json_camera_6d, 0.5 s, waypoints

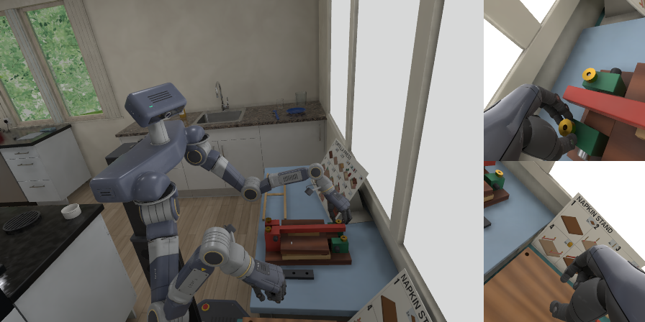R 78 360 723, 13 89 43, 99 -13 -2, 18, tips 15 24 125, 16 69 125, 7 44 74, -10 40 66, -22 39 59. L 414 259 1163, 13 89 44, -71 -23 67, 19, tips 16 -32 124, 24 -66 125, 6 -67 125, -10 -40 61, -21 -40 55. Base. Camera 887, -13 -89 -43
{"right": {"position": [0.078, 0.360, 0.723], "rotation": [-0.038, -0.430, 0.902, 0.991, -0.133, -0.022], "gripper": 0.018, "thumb": [0.015, 0.024, 0.125], "index": [0.016, 0.069, 0.125], "middle": [0.007, 0.044, 0.074], "ring": [-0.010, 0.040, 0.066], "little": [-0.022, 0.039, 0.059]}, "left": {"position": [0.414, 0.259, 1.163], "rotation": [-0.693, 0.401, -0.600, -0.710, -0.230, 0.666], "gripper": 0.019, "thumb": [0.016, -0.032, 0.124], "index": [0.024, -0.066, 0.125], "middle": [0.006, -0.067, 0.125], "ring": [-0.010, -0.040, 0.061], "little": [-0.021, -0.040, 0.055]}, "base": [0.000, 0.000, 0.000]}

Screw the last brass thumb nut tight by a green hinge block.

{"right": {"position": [0.077, 0.360, 0.723], "rotation": [-0.038, -0.429, 0.902, 0.991, -0.134, -0.022], "gripper": 0.018, "thumb": [0.015, 0.023, 0.125], "index": [0.016, 0.069, 0.125], "middle": [0.007, 0.044, 0.074], "ring": [-0.010, 0.040, 0.066], "little": [-0.021, 0.039, 0.059]}, "left": {"position": [0.414, 0.258, 1.162], "rotation": [-0.806, 0.348, -0.478, -0.578, -0.288, 0.764], "gripper": 0.021, "thumb": [0.016, -0.031, 0.124], "index": [0.024, -0.068, 0.125], "middle": [0.006, -0.067, 0.125], "ring": [-0.010, -0.040, 0.062], "little": [-0.021, -0.040, 0.056]}, "base": [0.000, 0.000, 0.000]}
